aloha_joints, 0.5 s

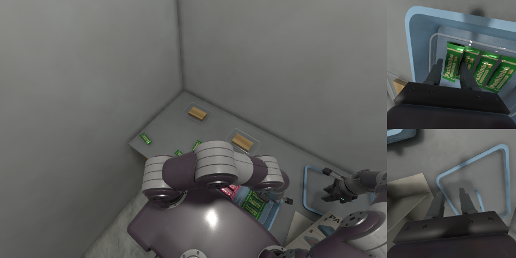R joints 22 59 23 65 -1 33 71, 502 -374 133, 0 -1 -100, 100 -5 0, 38. L joints -53 57 51 50 129 -17 9, 377 -139 47, 30 -1 -95, -95 4 -30, 42. Torso joints 820. Base. Camera 1 39 934, 45 33 -83, 58 -81 0
[-0.916, 0.994, 0.883, 0.876, 2.245, -0.299, 0.153, 0.45, 0.392, 1.024, 0.398, 1.135, -0.015, 0.579, 1.238, 0.40, 0.820, 0.000, 0.000, 0.000]

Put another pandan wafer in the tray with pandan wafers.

[-0.911, 1.001, 0.875, 0.874, 2.245, -0.297, 0.148, 0.41, 0.392, 1.024, 0.398, 1.135, -0.015, 0.579, 1.238, 0.40, 0.820, 0.000, 0.000, 0.000]
